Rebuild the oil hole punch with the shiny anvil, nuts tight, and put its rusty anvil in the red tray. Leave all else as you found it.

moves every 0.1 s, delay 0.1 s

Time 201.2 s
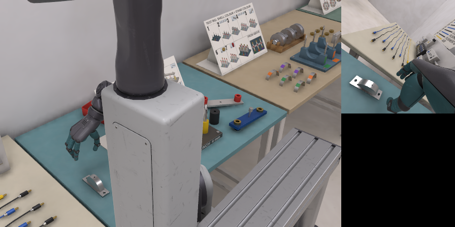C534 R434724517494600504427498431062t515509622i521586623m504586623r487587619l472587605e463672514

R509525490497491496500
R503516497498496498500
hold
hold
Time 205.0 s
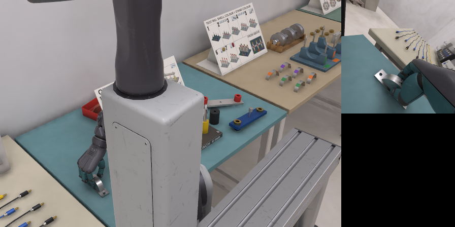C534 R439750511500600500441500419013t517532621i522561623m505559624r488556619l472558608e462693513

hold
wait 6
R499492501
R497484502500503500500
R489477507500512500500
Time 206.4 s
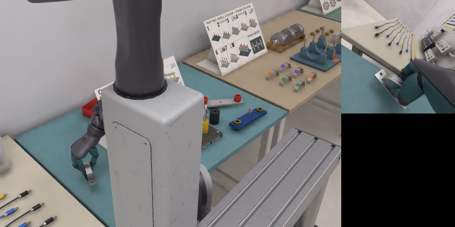C534 R431738516500600499418500443013t518532622i522561623m505558624r487555619l472558608e461684513

R472466519500535500500
R474464517501535501500
R475463516501536501500
R477462515501536501500
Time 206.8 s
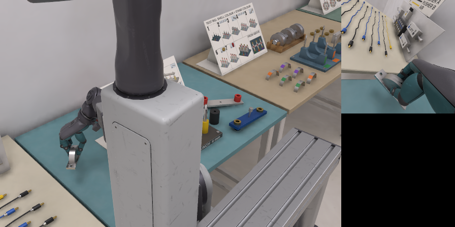C534 R419724524500600500401500490013t518532622i522561623m505558624r487555619l472558608e458673509

R479462515501535501500
R481462513501534500500
R482464512500532500500
R485470510501526501500
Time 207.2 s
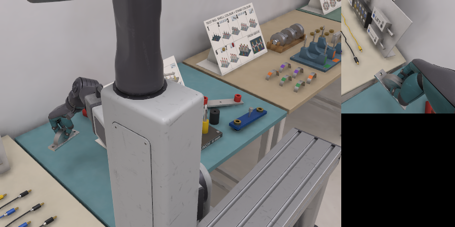C534 R411709530500600500408501538013t518532622i522561623m505558624r487555619l472558608e452661502

R489477508501519501500
R494487504501510500500
R498494502
hold
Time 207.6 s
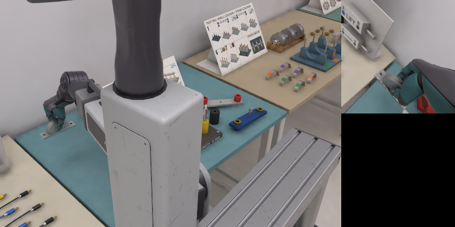C534 R407702532500600500419500559013t518532622i522561623m505558624r487555619l472558608e446654498

hold
hold
B498497500
B495492500
B492486500
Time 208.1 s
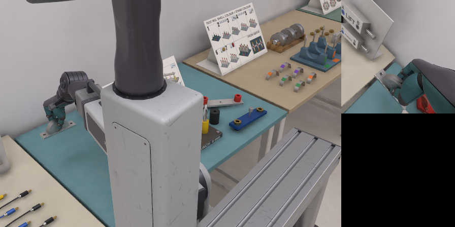C534 R408702532500600501419500558013t518532622i522561623m505558624r487555619l472558608e446654498

B488481500
B484475500
B481470500
B479465500
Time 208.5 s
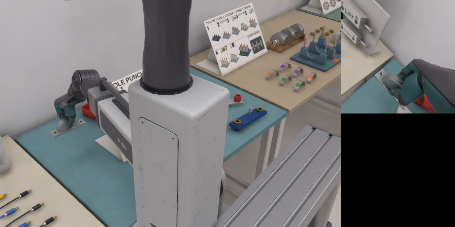C534 R418702536500600501419500558013t518532622i522561623m505558624r487555619l472558608e455654501

B476460500
B473456501
B470452501
B469450500
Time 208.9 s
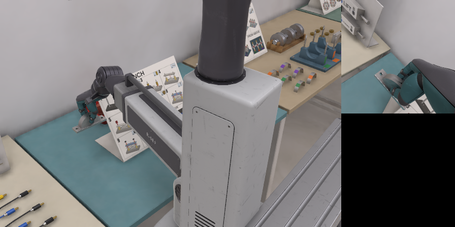C534 R436702542500600501419500558013t518532622i522561623m505558624r487555619l472558608e473654507

B468447500
B467446500
B466444501
B466445501
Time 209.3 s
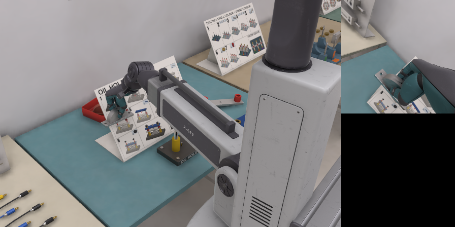C534 R464702552500600501419499558013t518532622i522561623m505558624r487555619l472558608e503654518

B465444500
B466445500
B467447500
B469450500
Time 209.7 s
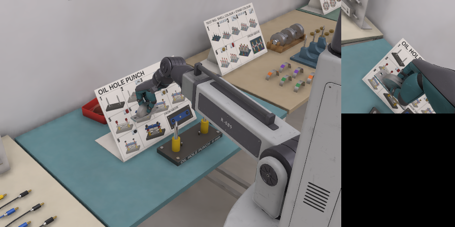C534 R490702561500600501419499558013t518532622i522561623m505558624r487555619l472558608e528654527

B471452501
B473455501
B475460500
B477464500
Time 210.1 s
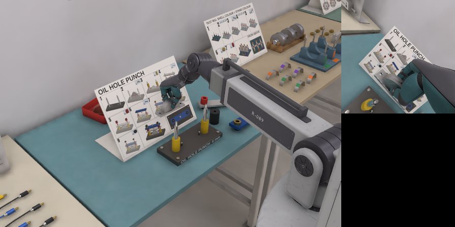C534 R508702567500600501419499558013t518532622i522561623m505558624r487555619l472558608e544654532

B480469500
B484474500
B488479500
B491485500
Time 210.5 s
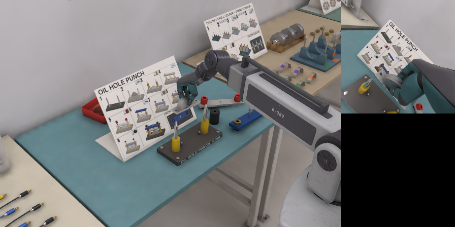C534 R523702573500600501419499558013t518532622i522561623m505558624r487555619l472558608e561654538

B494491500
hold
hold
hold
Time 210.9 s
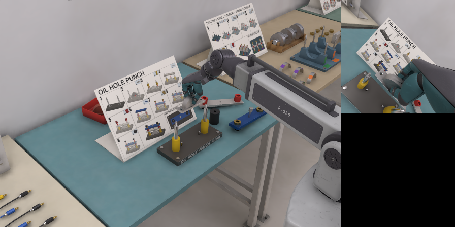C534 R525702573500600501419499558013t518532622i522561623m505558624r487555619l472558608e564654539

hold
hold
R501506501500499500500
R502516502500497499500
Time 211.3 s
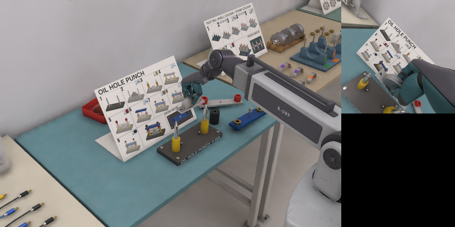C534 R525702573500600501418499558013t518532622i522561623m505558624r487555619l472558608e564654539

R503528503500497499500
R503534503500497499500
R502537501
R501537501
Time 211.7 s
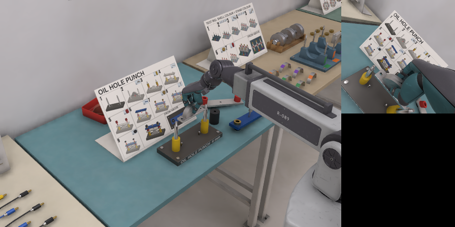C534 R526717574501600501416500554013t518532622i522561623m505558624r487555619l472558608e564665541

R500537500
R500535500
R500530500
R500523500
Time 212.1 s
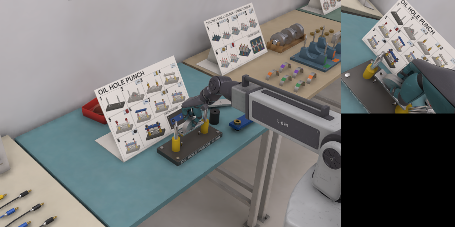C534 R526731574501600501416500554013t518532622i522561623m505558624r487555619l472558608e564675541

R500512500
hold
hold
hold
hold
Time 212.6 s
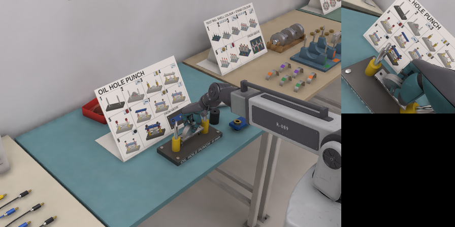C534 R526736574501600501416500554013t518532622i522561623m505558624r487555619l472558608e564681541

hold
R500499501
R501500501
hold
R500498500
hold
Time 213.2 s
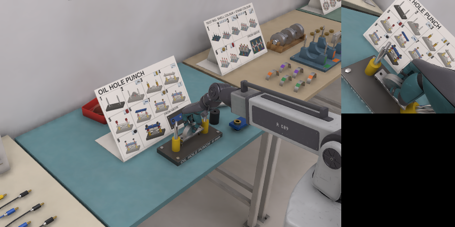C534 R526736574501600501416500554013t518532622i522561623m505558624r487555619l472558608e564681541

hold
R500502500499500500500
R500506500
R499508501499499500500
R499507500
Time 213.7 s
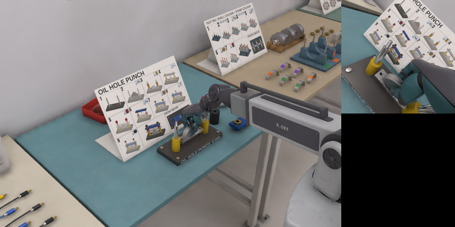C534 R526739574501600500416501554013t518532622i522561623m505558624r487555619l472558608e564683542

R500506500
R500506500
R500506501
R499507500
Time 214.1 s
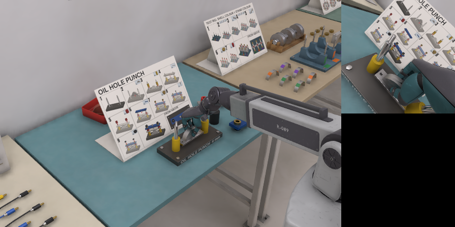C534 R526742574501600500415501553013t518532622i522561623m505558624r487555619l472558608e564686542

R500505500
R500504500
R500502500
hold
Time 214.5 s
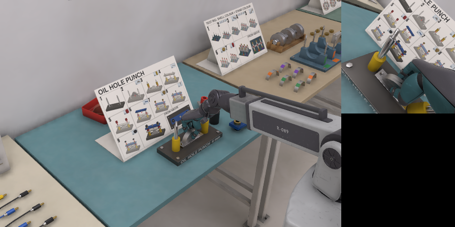C534 R526745574501600500415501553013t518532622i522561623m505558624r487555619l472558608e564688542

hold
R499502500t502529486i499483494m500489495r500497499
R499502500500499500500t500499500i500499500m500499500r500499500
Ri500501500m500501500r500501500l500501500
Rm500501500
Rt500501500i500501500m500501500r500502500l500502500
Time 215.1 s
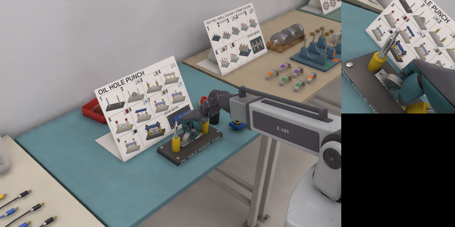C534 R526745574501600500415501553017t518529622i522563623m505559624r487555619l472559608e564688543

R500499500t500500499m500501500r500502500l500502500
R500489500t500497499i500505500m500505499r500505500l500506500
R500478501500501500500t498494499i500509499m500510498r500510500l500509500
R500467501t498493500i499511499m499511499r500510500l500511500
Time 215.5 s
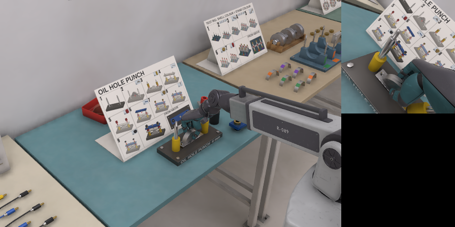C534 R526742574501600500415501553023t518527621i522567623m505563624r487560619l472564608e564685542

R500460501499502501500t498493501i499511500m499510500r500512500l500511500
R500453501499504501500t499492501i500510500m499509500r500513500l501509499
R501450504499506501500t499491500i500510500m500510500r500514500l500511498
R507454515498507501500t499492500i500508500m500509500r500511500l500510498
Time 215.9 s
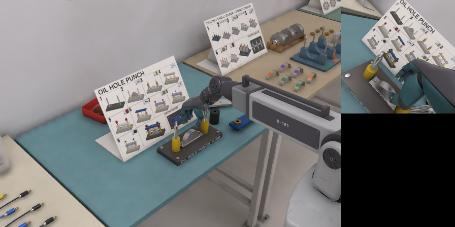C534 R526724574500600499417500556046t516518622i521580623m504577623r487576619l472577607e565669541

R514462529498508502500
R520476541498508502500i500501500
R523488548498507502500i500498500
R525497550498507501500i500497500
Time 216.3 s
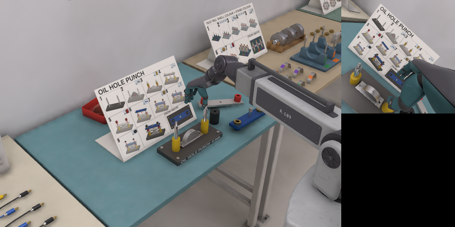C534 R531711584497600497423500564059t515512622i521587623m504584623r487584619l472586605e568661549

R525499550499507501500
R525500550500507501500
R525500550500506502500
R525501550499506502500
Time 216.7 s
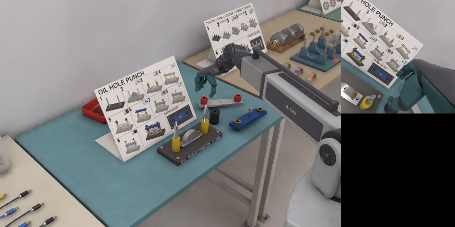C534 R543710607494600495431500572058t515511622i521584623m504584623r487584619l472586605e578660572

R524501549499507501500
R524501549499507501500
R524502548500507502500
R525507548500507502500
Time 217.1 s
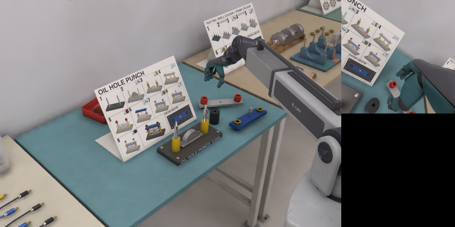C534 R553710628491599493438500578058t515511622i521584623m504584623r487584619l472586605e585661590

R523514545500508502500
R518528536499508502500
R513541526499508502500
R506548513500508502500
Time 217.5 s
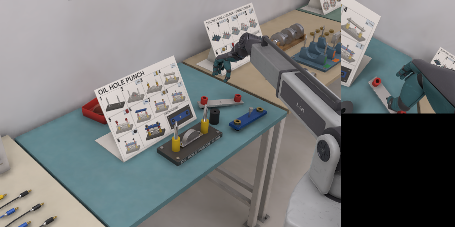C534 R561716644487599493446499584058t515511622i521584623m504584623r487584619l472586605e590667601

R502549504500507501500
R500541499500505501500
R499531499500503500500
R499517499501502500500
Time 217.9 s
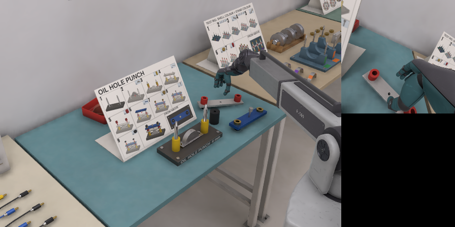C534 R563737647484598493454499589058t515511622i521584623m504584623r487584619l472586605e591686603

hold
R499500499500500500500
hold
hold
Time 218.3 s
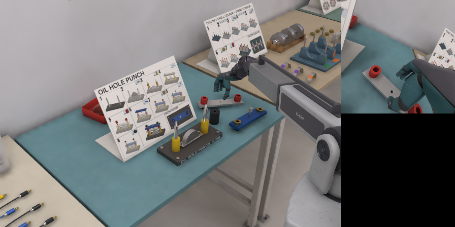C534 R563739647484599494455498589058t515511622i521584623m504584623r487584619l472586605e591687603

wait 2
R500508501t500501500r500498500l500498500
R501516501t501511499i500495500m500497500
R500522500t500501500i500499500m500499500l501500500
R499522500t500507499i500497500m500497500l500500501
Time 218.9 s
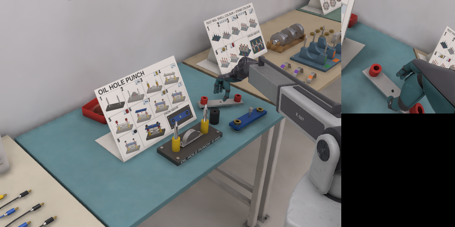C534 R563743647484599494455499589054t515514622i521582623m504584623r487583619l472584605e591690603

R498520500t500496500i500501500m500499500
R499516500
R499508500
hold
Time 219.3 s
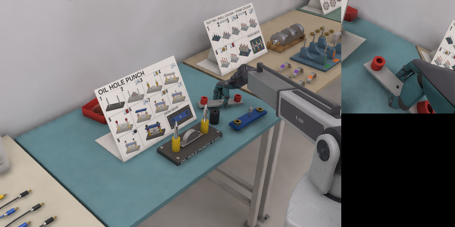C534 R563751647484599494455499589052t515514622i521582623m504582623r487583619l472584606e591698603

hold
hold
Rt500502500i500498500m500496500r500496500l500497501
Rt500504500i500497500m500495500r500495500l500495501
Ri500497500m500495500r500495500l500495501
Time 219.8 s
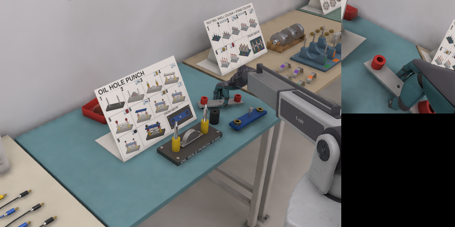C534 R563751647484599494455498589051t515514622i521581623m504579623r487580619l472582606e591698603

Rt500503500i500497500m500495500r500495500l500496501
Ri500496500m500495500r500495500
Rt500502500i500496500m500499500r500495500l500496501
Rt500503500i500500499r500495500l500495501
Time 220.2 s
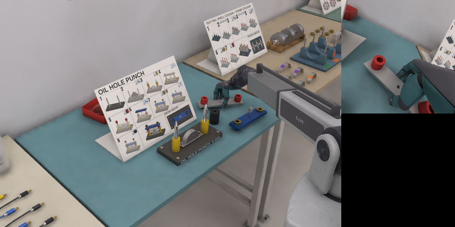C534 R563751647484599494455498589043t515518622i521577623m504574623r487573619l472576607e591698603

Ri500497500m500498500r500496500l500494500
Rt501514497i500490499m500494498
Rt502525493i500483498m500491498r501496499
Rt502528491i500482497m500491497r501495499
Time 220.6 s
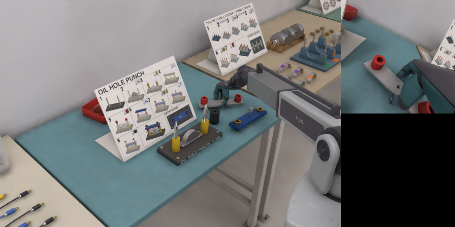C534 R563752647484599494455498589040t516520622i521576623m504573623r487570619l472570607e591698603

Rt502529491i499481497m500489498
Rt502529490l500498500
hold
hold
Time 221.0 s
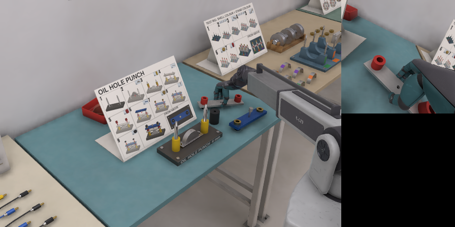C534 R563751647484599494455498589039t516520622i520575623m504572623r488570619l472569607e591698603

R499493500
R499485500
R499472500500498500500
R500461500500496499500
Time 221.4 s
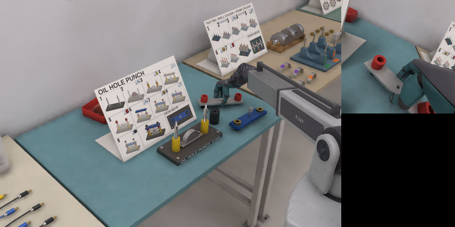C534 R562746647484599494454498589039t516520622i520575623m504572624r488570619l472569607e591693603

R500453500500495499500
R499448500501494499500
R497446496501493499500
R494449489500493499500t501529490m501490496
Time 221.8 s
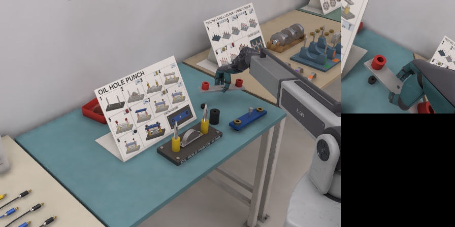C534 R563728647486599493448498585039t516520622i520575623m504572624r488570619l472569607e592680604

R488457478500492499500
R482468467501492499500
R477481458501492499500
R475492454500493499500
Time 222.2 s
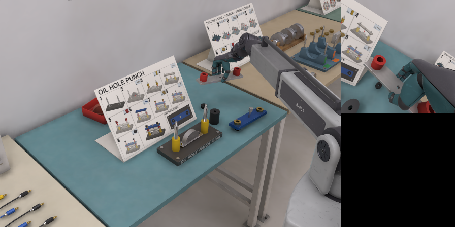C534 R557712636488599493439498579039t516520622i520575623m504572623r488570619l472569607e589664597

R475498452500494499500
R475499452500494499500
R475500452500493499500
R475500453500493499500
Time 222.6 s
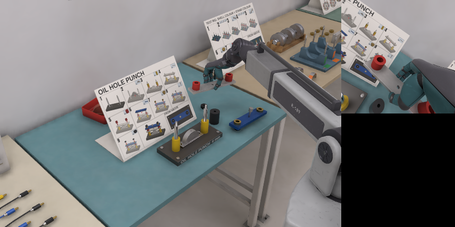C534 R547711616491599493432499573039t516520622i520575623m504572623r488570619l472569607e582662580

R475500453500494499500
R475500452500494499500
R475500452500494499500
R475499454500494499500
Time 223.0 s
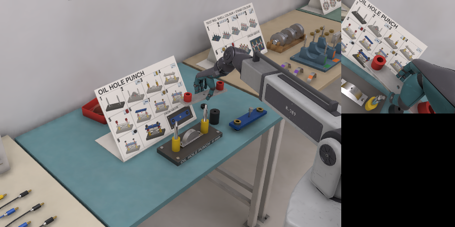C534 R537712596493600494426499567039t516520622i520575623m504572623r488570619l472569607e575662563

R476499455500494499500
R478500458500494500500t500529490i501482496m500490497r500496499
R483502467500495500500
R488503477500496500500
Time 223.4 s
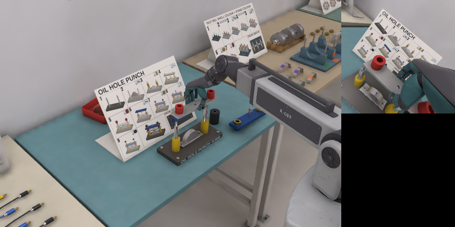C534 R527712576495600494420499560039t515520622i522574623m504572623r488570619l472569607e567662544

R493502488
hold
hold
hold
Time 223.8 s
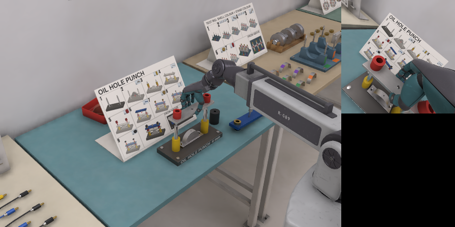C534 R525713573495600494419499558039t514520622i522574623m504572623r488570619l472569607e566663542

R499502500501501498500
R497506499502501497500
R497508499501501498500
R499509501t503530490i499483497
